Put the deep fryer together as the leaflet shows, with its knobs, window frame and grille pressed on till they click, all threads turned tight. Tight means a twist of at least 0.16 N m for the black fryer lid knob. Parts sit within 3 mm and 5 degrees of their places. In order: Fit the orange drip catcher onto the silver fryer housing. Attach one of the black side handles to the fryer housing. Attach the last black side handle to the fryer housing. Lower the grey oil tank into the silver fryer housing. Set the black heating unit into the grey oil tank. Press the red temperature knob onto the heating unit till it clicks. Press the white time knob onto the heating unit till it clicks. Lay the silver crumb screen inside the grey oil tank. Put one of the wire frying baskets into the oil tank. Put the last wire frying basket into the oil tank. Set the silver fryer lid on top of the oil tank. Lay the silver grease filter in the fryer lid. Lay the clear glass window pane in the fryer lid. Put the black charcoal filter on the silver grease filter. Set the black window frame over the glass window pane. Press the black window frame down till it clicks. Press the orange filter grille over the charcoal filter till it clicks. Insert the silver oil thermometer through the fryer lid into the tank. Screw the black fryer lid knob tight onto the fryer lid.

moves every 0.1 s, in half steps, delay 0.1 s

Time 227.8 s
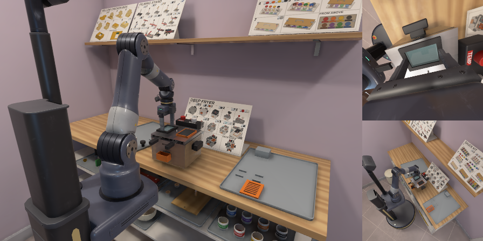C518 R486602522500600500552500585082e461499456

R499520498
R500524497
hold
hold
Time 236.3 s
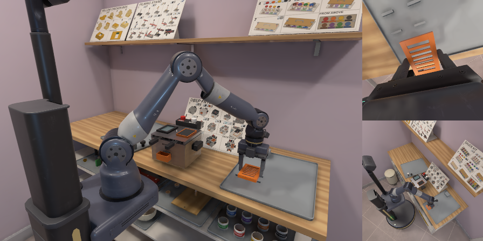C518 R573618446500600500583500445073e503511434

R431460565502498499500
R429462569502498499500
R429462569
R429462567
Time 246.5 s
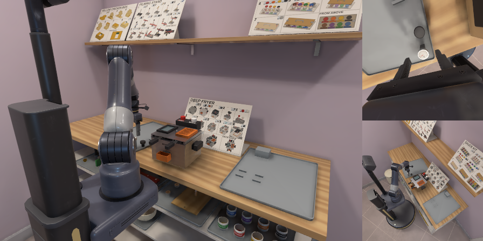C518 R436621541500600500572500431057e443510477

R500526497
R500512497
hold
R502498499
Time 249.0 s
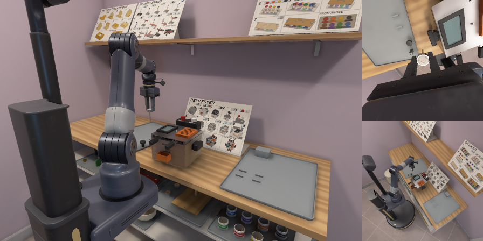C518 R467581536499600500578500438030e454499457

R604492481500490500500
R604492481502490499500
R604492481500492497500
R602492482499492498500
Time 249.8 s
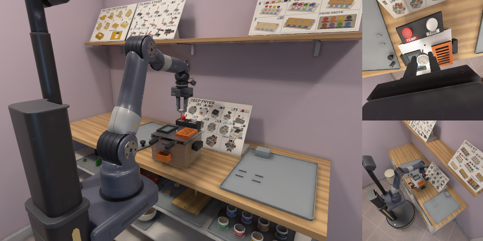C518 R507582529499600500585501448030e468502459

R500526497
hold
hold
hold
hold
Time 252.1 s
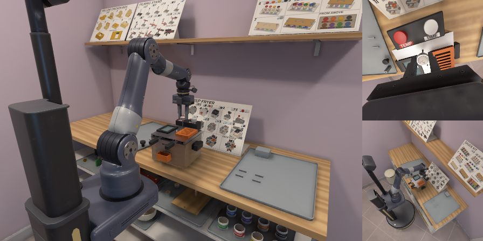C518 R507591529500600499585499448030e469503461

hold
R499516498
R499536498
R500544500
R500540497
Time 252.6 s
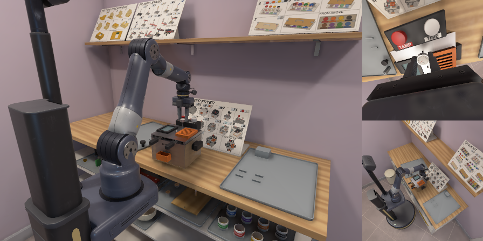C518 R507596529500600499585499448030e470504463

R500532497
R500522497
R499516498
R499512498
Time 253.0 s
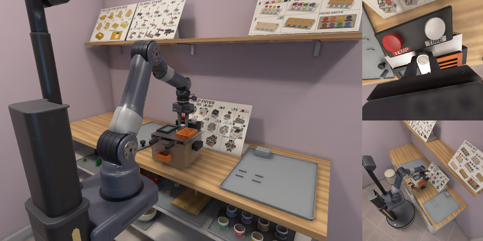C518 R507603529500600499585499448030e471506465

R499506498
hold
hold
R500500497500500500510
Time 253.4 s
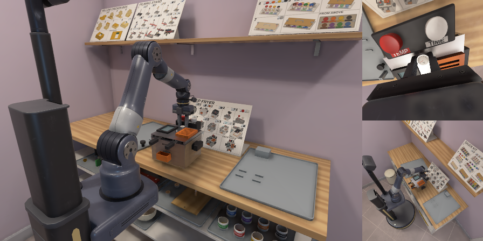C518 R507604529500600499585499448030e472506465

R500500497500500500507
hold
hold
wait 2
R500472500501500502508
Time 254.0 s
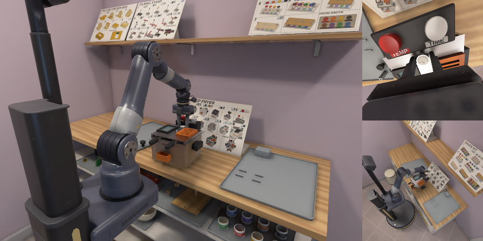C518 R507604529500600499585499448037e472506465

R497444500501498502500
R481432504500492500500
R461440510500482500500
R439466518500472500500
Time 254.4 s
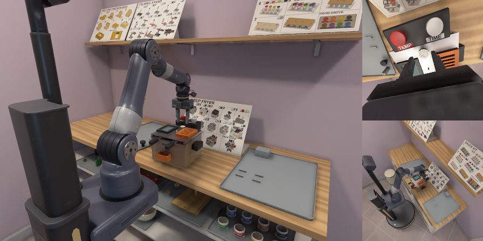C518 R506594530500600500587500450045e469504462

R426496523500466500500
R418510526500464500500
R420512525500464500500
R420512525500464500500
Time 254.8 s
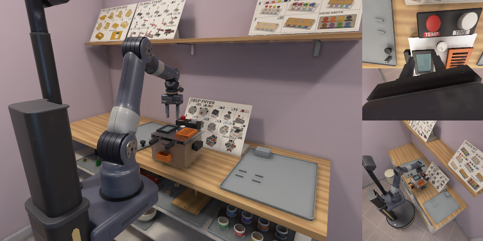C518 R488592536500600500597500476045e461502463

R418510526501464502500
R418510526501462502500
R420510525501462502500
R420512525500464500500
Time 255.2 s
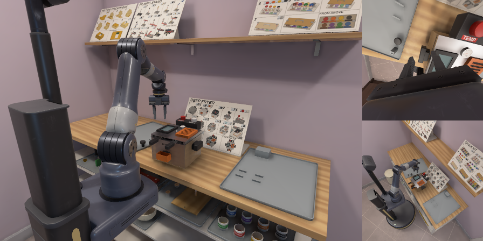C518 R470594542500600500600500505045e455504466

R420514525500464500500
R423526522501466502500
R429540521501468502500
R447554515501476502500
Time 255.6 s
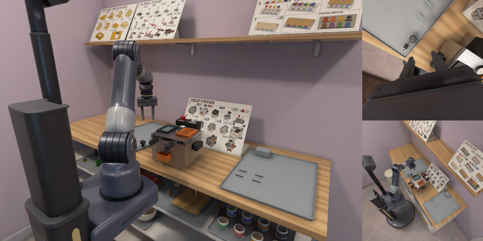C518 R453599547500600500595500531045e449507472

R467564509500484500500
R487568502
R496568498501498502500
R500562497
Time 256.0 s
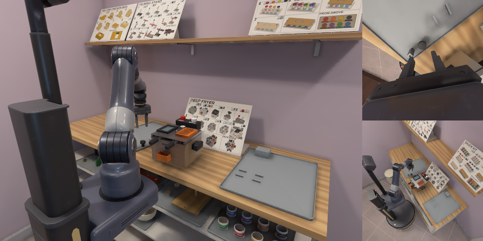C518 R446614550501600500591500541045e447512479

R500548497
R500526497
hold
R500498497
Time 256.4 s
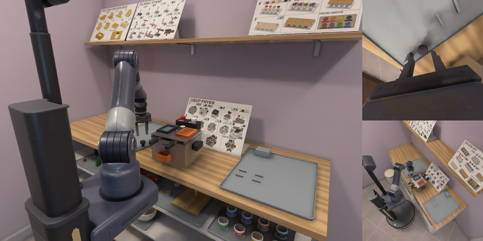C518 R446623550500600500591500541045e447514482

hold
hold
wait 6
R502520499
R502542499
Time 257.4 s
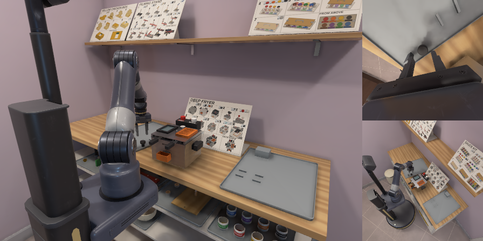C518 R446623550500600500591500541045e447515483

R502552499
R502546499
R500536497
R500526497
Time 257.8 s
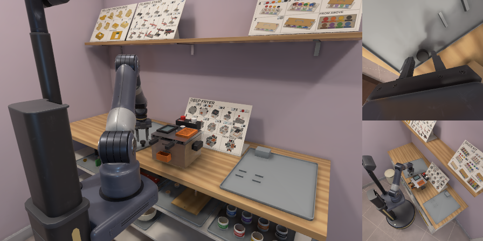C518 R446634550500600500591500541045e447520488

R500512497
R500502497
hold
hold
R500498497500500500460
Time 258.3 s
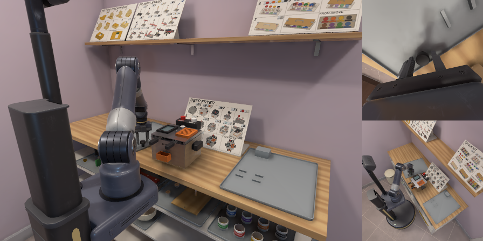C518 R446637550500600500591500541045e447520489

R500498497500500500460
R500498497500500500460
R500498497500500500466
hold
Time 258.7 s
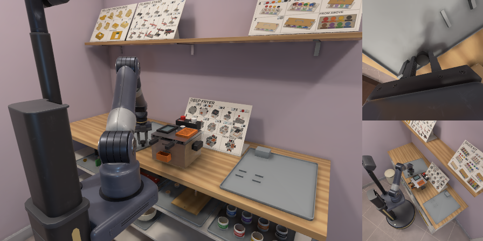C518 R446637550500600500591500541032e447520489

hold
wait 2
R502472499
R502442499
R500412500
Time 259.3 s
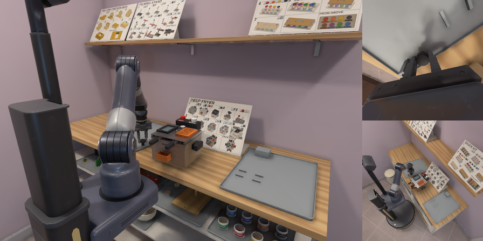C518 R446632550500600500591500541032e447519488

R500394500
R502386499500498500500
R507384493500494500500
R525394483500476500500
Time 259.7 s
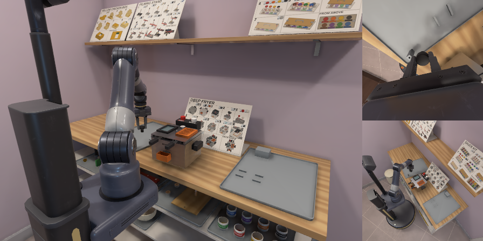C518 R447606549500600500590500543032e448509475

R545410471500456500500
R562436459498440501500
R570464453497432500500
R573480451499428498500
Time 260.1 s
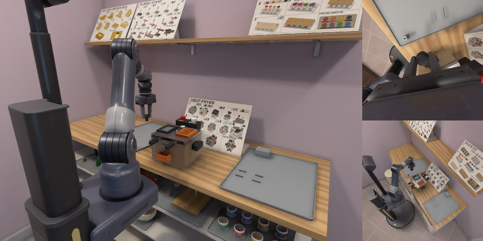C518 R459592541500600500565500576032e452502464

R573484451500426500500
R573486451500426500500
R573488451500426500500
R570488451500428500500
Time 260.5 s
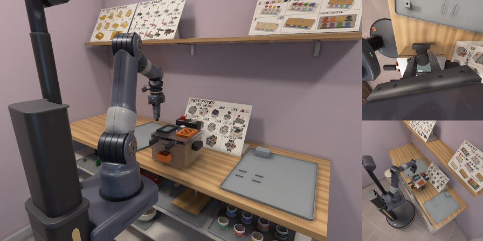C518 R475589531499600500514500599032e457499456

R570486451500428500500
R573486451502426499500
R573488451502428499500
R567496456499432498500
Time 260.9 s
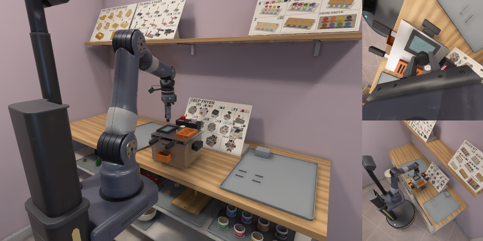C518 R491587520499600501460499592032e460497449

R556508461499442498500
R534526476500464500500
R515536490500486500500
R503526498499496498500
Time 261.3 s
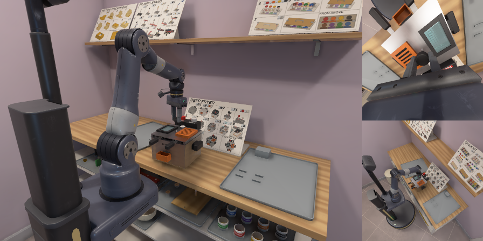C518 R499592515499600500435499576032e463497449

hold
hold
R499498498
hold
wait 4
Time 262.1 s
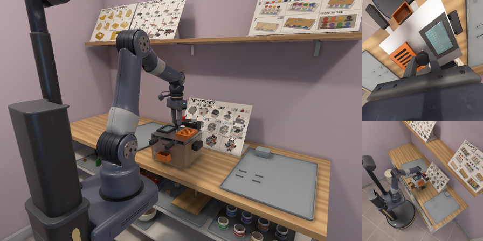C518 R499593515500600500435500576032e463497449

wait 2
R502502499
R502504499
R502506499
R500506497
R500506497502500499500
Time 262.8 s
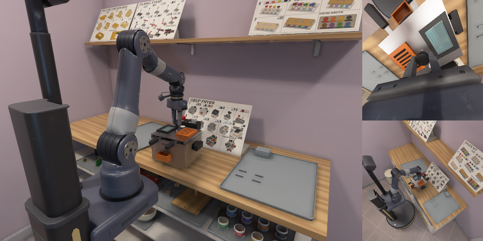C518 R499594515500600500435500576032e463498450

R500508497
R500508497
R502508499
R500508500
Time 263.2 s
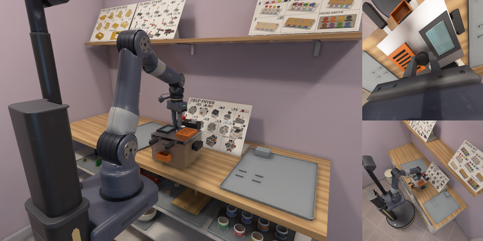C518 R499596515500600501435499576032e464498450

R499508498
R499508498
R502508499
R502508499
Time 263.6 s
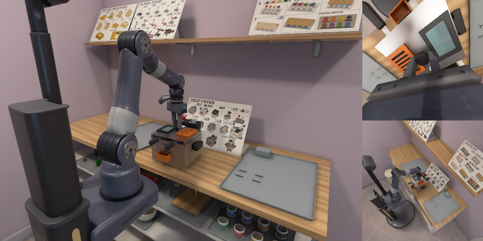C518 R499598515500600501435500576032e464498451

R502508499
R502506499
R502500499
hold
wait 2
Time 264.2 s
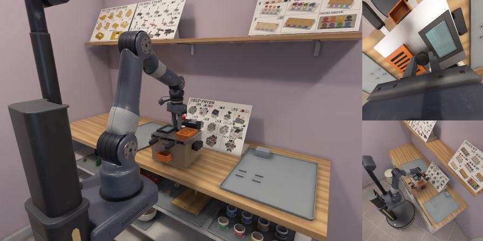C518 R499599515500600501435499576032e464498451

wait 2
R500502497500548500500
R500504497500598500500
R500506497500612500500
R500506497500614500500
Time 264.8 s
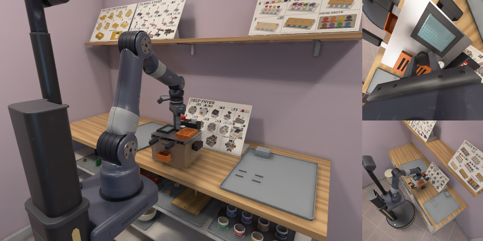C518 R499599515500600501487499599032e464498451

R500506497500614500500
R502506496500616500500
R502506496500616500500
R502506496500616500500
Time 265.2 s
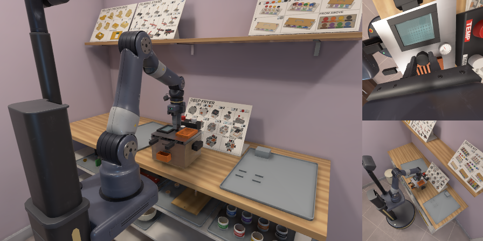C518 R499599515500600500567500574032e464498451

R502506496500614500500
R501506494500616500500
R501506494500616500500
R501506494500616500500
